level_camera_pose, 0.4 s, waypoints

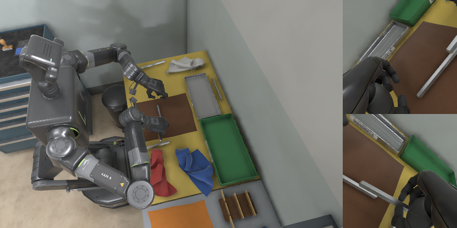R -113 961 488, 0 100 0, 98 0 20, 1, tips 18 34 106, 18 57 108, 7 45 63, -10 43 56, -22 42 51. L -129 975 687, 1 100 0, -99 1 10, 13, tips 17 -27 107, 17 -67 108, 6 -43 74, -10 -40 66, -21 -39 59. Base. Camera 1037, -5 86 52, 100 6 0
R472740372500600500598500520001t500500500i500500500m500500500r500500500l500500500 L468744422501600500401501510013t500500500i500500500m500500500r500500500l500500500 B500500500

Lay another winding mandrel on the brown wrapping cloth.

R465743391500600500598500520000t501505498i501494497 L464743446500600500410500544013
